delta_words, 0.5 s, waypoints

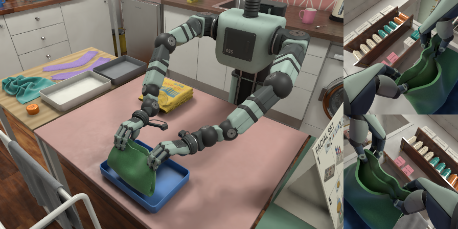R -157 609 639, -35 63 -70, -27 -78 -57, 7, tips 13 33 102, 17 52 105, 3 52 105, -11 49 103. L -57 603 561, -67 62 -40, 52 78 34, 4, tips 14 -35 102, 18 -51 105, 3 -51 105, -11 -45 102. Base. Camera 1534, 0 59 81, 100 0 0

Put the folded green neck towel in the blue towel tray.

R left 7 down 40 near 9 tipaway 2 tipright 1 close 7t501513495i500488496m501495498r500498499 L left 7 down 41 near 9 tipaway 1 tipright 2 close 4t501487494i499512496m500505498r500500500 B500500500
